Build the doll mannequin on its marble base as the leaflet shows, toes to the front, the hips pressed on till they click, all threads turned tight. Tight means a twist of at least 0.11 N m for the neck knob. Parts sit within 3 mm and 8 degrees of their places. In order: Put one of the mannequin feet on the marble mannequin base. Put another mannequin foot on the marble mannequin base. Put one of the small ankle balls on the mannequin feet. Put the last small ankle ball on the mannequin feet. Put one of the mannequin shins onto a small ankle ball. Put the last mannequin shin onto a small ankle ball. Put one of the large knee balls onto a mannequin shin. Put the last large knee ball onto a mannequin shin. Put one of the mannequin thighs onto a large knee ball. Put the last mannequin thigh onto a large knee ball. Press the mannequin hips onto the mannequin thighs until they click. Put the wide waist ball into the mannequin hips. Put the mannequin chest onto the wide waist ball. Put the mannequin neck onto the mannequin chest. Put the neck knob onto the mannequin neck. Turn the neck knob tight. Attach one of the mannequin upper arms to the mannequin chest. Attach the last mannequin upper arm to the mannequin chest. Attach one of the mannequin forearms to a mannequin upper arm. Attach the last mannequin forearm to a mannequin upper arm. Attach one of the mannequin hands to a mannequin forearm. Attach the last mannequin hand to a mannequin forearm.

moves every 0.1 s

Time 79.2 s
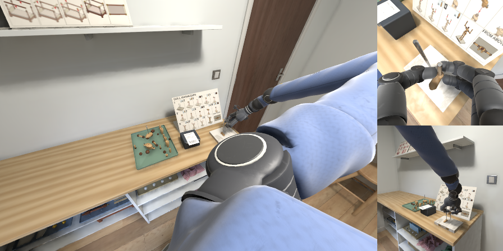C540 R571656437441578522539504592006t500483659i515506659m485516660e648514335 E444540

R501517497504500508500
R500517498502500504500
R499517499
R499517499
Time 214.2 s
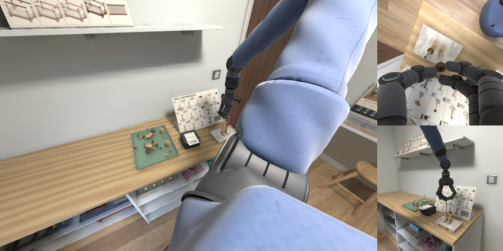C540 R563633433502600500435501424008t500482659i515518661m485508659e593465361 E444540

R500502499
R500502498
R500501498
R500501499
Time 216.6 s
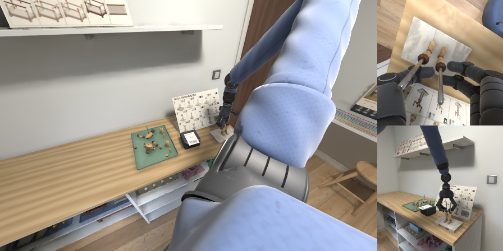C540 R563657433500600500435500424018t500477659i515523661m485512658e597481374 E444540

hold
Rm500504501
hold
hold
hold
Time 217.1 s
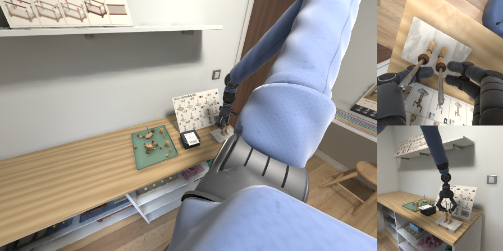C540 R563657433500600500435500424023t500476659i515523661m485521660e597481374 E444540

R491493499e495501504
R479488499
R463486500500499500500
R450486501
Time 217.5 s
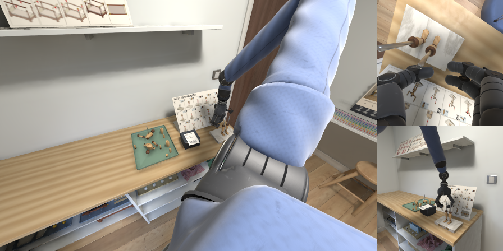C540 R551652434500600500435500424023t500476659i515523661m485521660e594480375 E444540

R443488501500499500500
R440490501500498500500t500497499i500503499m500505500e483513521
R440491501e480514523
R440491501500498501500t500497500i500503500e479515523
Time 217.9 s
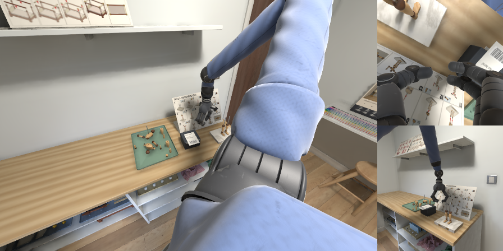C540 R525649434500600500437500423029t500473658i515525660m485525660e587483382 E444540

R440492500500498501500e477516523
R440491500500498500500e473515523
R441491500e469513522
R442492500500498501500e471516521
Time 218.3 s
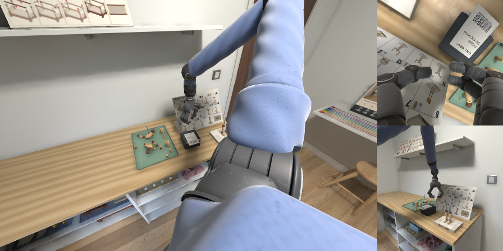C540 R499645435501600500439501421031t500473659i515526660m485526660e574488391 E444540

R444492501500498501500e470515520
R446492501500498501500e463506516
R446493501
R445496500500499501500
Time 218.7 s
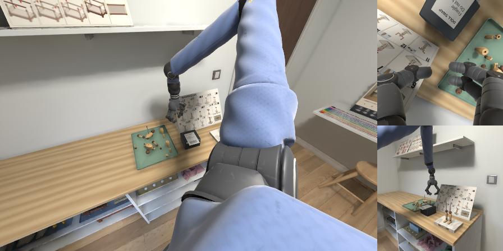C540 R474643436501600500441500419031t500473659i515526660m485526660e557490398 E444540

R446501500500498501500
R447508500
R452518501501499501500
R461531501
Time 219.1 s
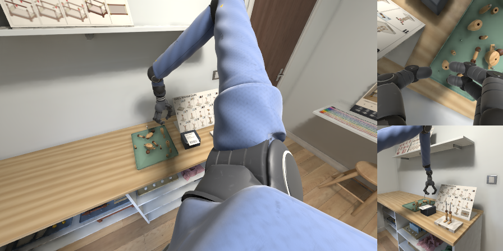C540 R452650437501600500442501418031t500473659i515526660m485526660e534492403 E444540

R473538500
R487533500e484529513
R497521499
R502509499
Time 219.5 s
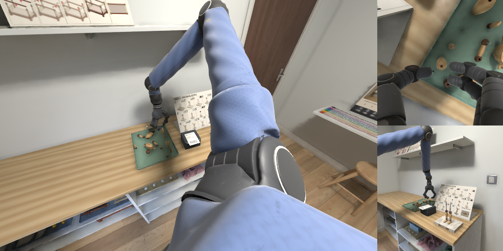C540 R447663436501600500442500418031t500473659i515526660m485526660e524501407 E444540

hold
hold
hold
R500510498
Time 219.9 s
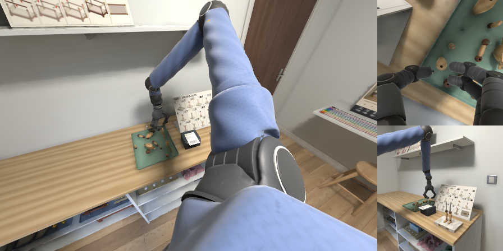C540 R446663437500600500442500418031t500473659i515526660m485526660e524502407 E444540

R501520497
R501522498
R500517498500499501500
R500509498
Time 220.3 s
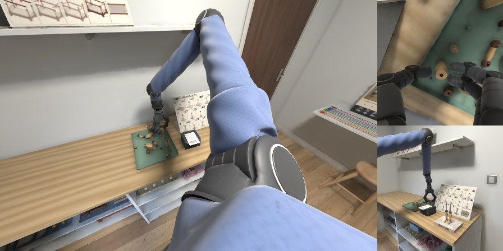C540 R447673436500600500443500418031t500473659i515526660m485526660e521507409 E444540

hold
hold
Rt500506500i500496500m500496500
Rt500507500i500495500m500495500
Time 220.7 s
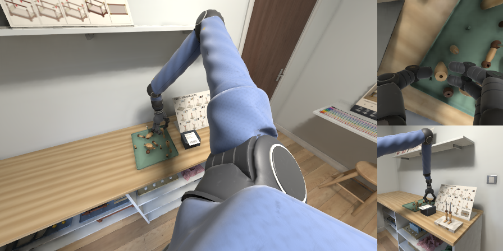C540 R446673436500600500443500418026t500475659i515524660m485525660e521508410 E444540

Ri500495500
Rt500503500i500495500m500495500
Rt500502500i500495500m500495500
Rt500497500i500499500m500495500
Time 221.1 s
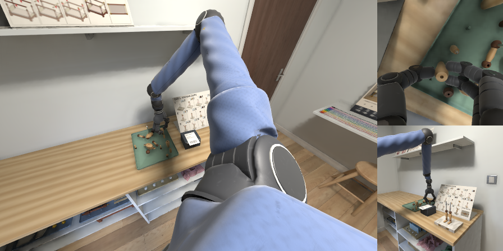C540 R447673436500600500443500418018t500479659i515519661m485520660e521508409 E444540

Rt500499499i500499499m500500499
Rt500502498i500498499m500500499
Rt500504497i500498498
Rt500503499i500499499
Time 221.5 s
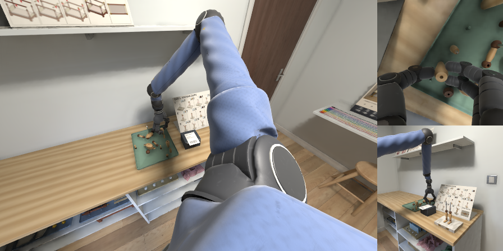C540 R447673436500600500443500418018t500479658i515519660m485520660e521508409 E444540

Rt500502499i500498499
hold
Rt500503499i500497499m500498499
R500496499
R500486499
R502474498
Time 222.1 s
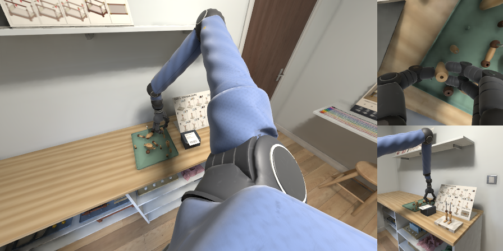C540 R447671436500600500443500418017t500479658i515519660m485520659e522506409 E444540

R508460498
R517450498m500497499
R531456497500499500500i500496499
R542467497t500503499
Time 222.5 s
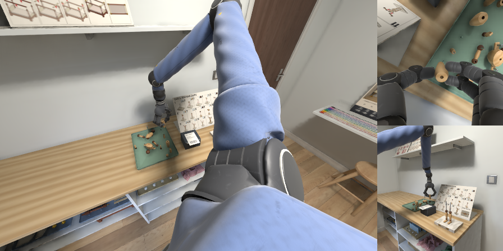C540 R454652436499600501444500417017t500479658i515518660m485519659e537496405 E444540

R546476498499499499500t500504499m500497499
R545482498
R545485497500499498500i500496498m500496499e539496490
R545486497500499498500e532489487
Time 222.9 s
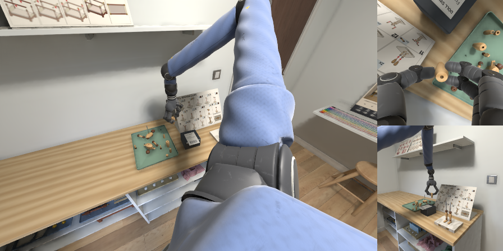C540 R474644435499600500445499416016t500480658i515518660m485519660e558493400 E444540

R545487497500499499500e531488485
R545488497500499499500
R545489497
R545488497500499499500
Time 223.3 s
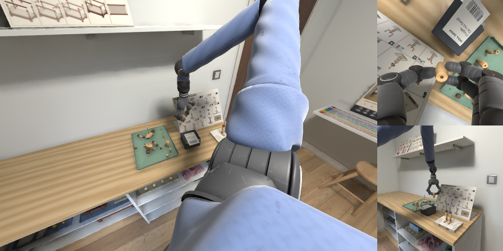C540 R493639435498600500446499416016t500480658i515518660m485519660e575489392 E444540

R546488497500498499500
R548487497e524486479
R549487497499499498500
R554485497500498499500
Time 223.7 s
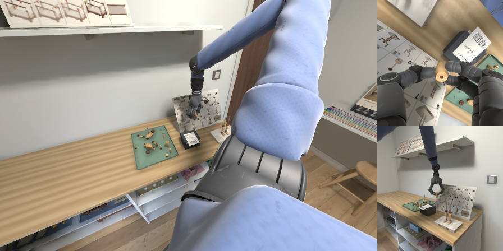C540 R513635434499600500448499414016t500480658i515518660m485519660e587483381 E444540

R559485497500498499500
R562484496
R562484496500499499500e517480469
R560484496500498499500e513481470
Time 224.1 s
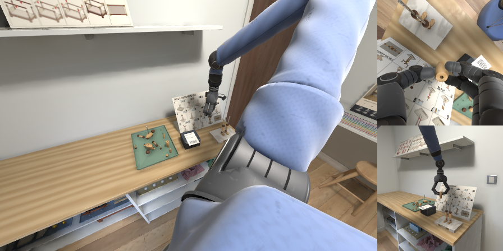C540 R540628433499600500450499413016t500480658i515518660m485519660e598473366 E444540

R558484496e512484473
R548487497
R534491498
R518495498
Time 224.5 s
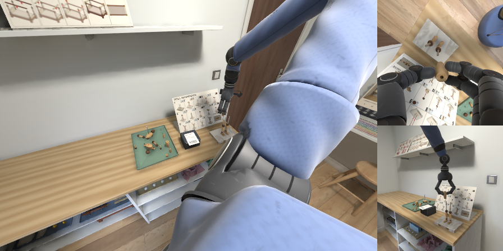C540 R561624433499600500451499413016t500480658i515518660m485519660e604467355 E444540

R506497499500499499500
hold
hold
hold
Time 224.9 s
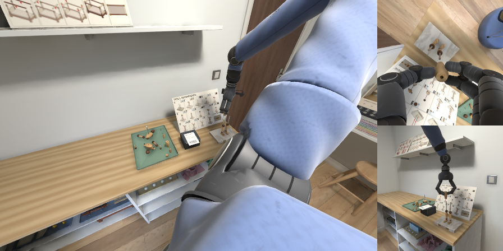C540 R563623432500600500452500412016t500480658i515518660m485519660e604466354 E444540

R505502498499500502500
R510505498497500504500
R508506498
R502505499
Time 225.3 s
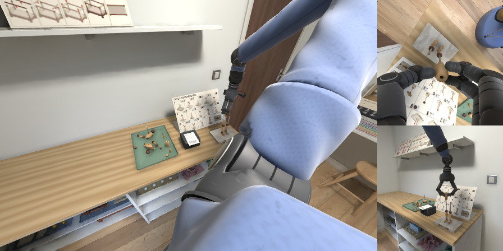C540 R565626432496600497452495412016t500480658i515518660m485519660e606468354 E444540

R499503499
R499502498
R500502498
R500502499
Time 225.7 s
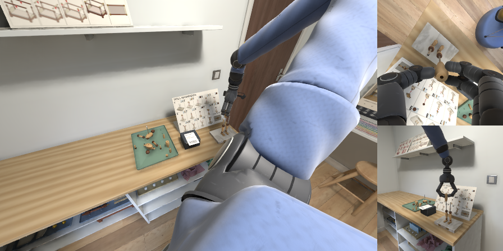C540 R565627432496600497452496412016t500480658i515518660m485519660e606469355 E444540

R500501499
R500501498
R500500498
hold
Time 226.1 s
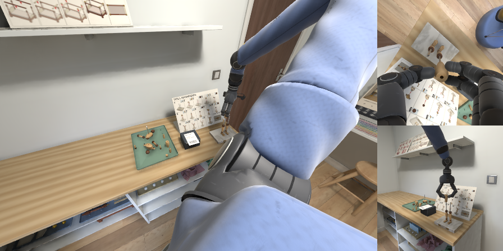C540 R565629432496600497452496412016t500480658i515518660m485519660e606470356 E444540

hold
R500509499
R500520499
R501527499
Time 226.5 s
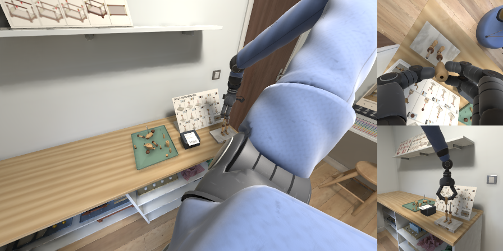C540 R565635433496600497452495412016t500480658i515518660m485519660e606473359 E444540

R501529499
R500525498
R500518498t500502499m500497498
R500508498t500501500i500499500m500499500
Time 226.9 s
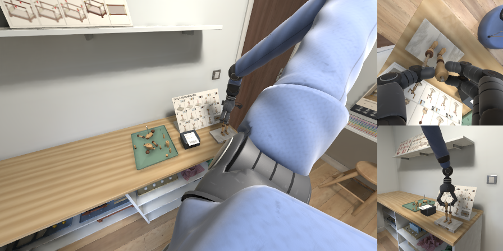C540 R565645432496600497452495412016t500479658i515518660m485519660e607480364 E444540

R500501498t500499500i500501500m500501500
Rt500498500i500502500m500502500
Rt500497500i500504500m500504500
Rt500496500i500505500m500505500
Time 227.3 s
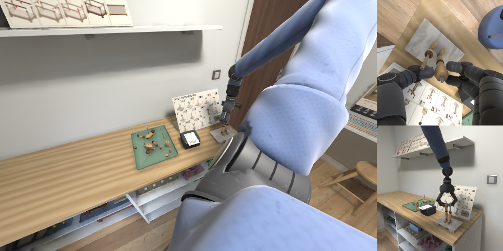C540 R565645432496600497452496412022t500477659i515521660m485522660e607480365 E444540

Rt500495500i500506500m500505500
hold
hold
hold
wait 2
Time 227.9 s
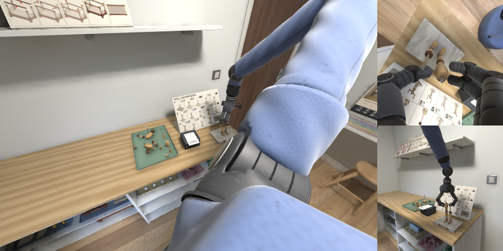C540 R565645432496600497452496412031t500472659i515526660m485526660e607480365 E444540

R500487499
R497475498
R482470493
R465474489
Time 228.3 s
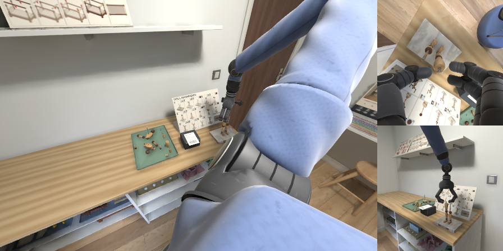C540 R562637431496600497452496412031t500472659i515526660m485526660e606475361 E444540

R451489485500499500500
R443504484500498500500
R440512483500498500500e485518529
R441514483500498500500
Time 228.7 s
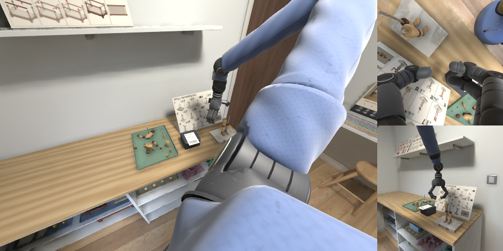C540 R538637425497600498454497411031t500472659i515526660m485526660e602478368 E444540

R441515481500498499500
R442515482501498500500
R445514483
R450513484501498500500e480531532
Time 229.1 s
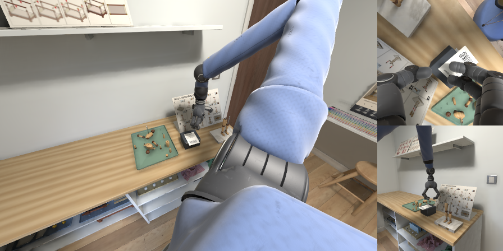C540 R513644417498600498456498410031t500472659i515526660m485526660e594490383 E444540

R457511485e479528529
R464509488e485527523
R470507490500499501500e491532520
R472507490e489530519
